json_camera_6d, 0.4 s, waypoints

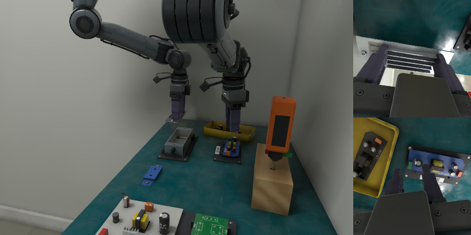R 181 25 783, 6 94 33, 8 33 -94, 34. L 7 -17 961, -2 96 30, -24 28 -93, 80. Base. Camera 326, 2 -95 -30
{"right": {"position": [0.181, 0.025, 0.783], "rotation": [0.995, -0.083, 0.057, 0.081, 0.326, -0.942], "gripper": 0.034}, "left": {"position": [0.007, -0.017, 0.961], "rotation": [0.969, 0.092, -0.227, -0.244, 0.282, -0.928], "gripper": 0.080}, "base": [0.000, 0.000, 0.000]}

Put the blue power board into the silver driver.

{"right": {"position": [0.173, 0.035, 0.735], "rotation": [0.960, 0.096, -0.264, -0.281, 0.284, -0.917], "gripper": 0.034}, "left": {"position": [0.007, -0.017, 0.961], "rotation": [0.969, 0.092, -0.227, -0.244, 0.282, -0.928], "gripper": 0.070}, "base": [0.000, 0.000, 0.000]}
